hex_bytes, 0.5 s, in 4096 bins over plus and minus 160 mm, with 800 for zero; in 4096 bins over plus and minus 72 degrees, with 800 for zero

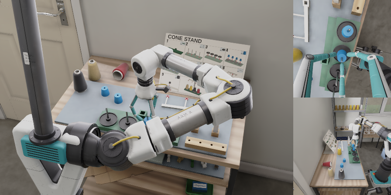R -34 1013 972, 0 100 0, -57 0 -82, 40, tips 0 -28 199, 22 13 199, -22 13 199. Base. Camera 1103, -3 68 74, 100 4 0

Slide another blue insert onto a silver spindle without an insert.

4DA6D960D8017FB802B138008008008008008007F080F800800800800
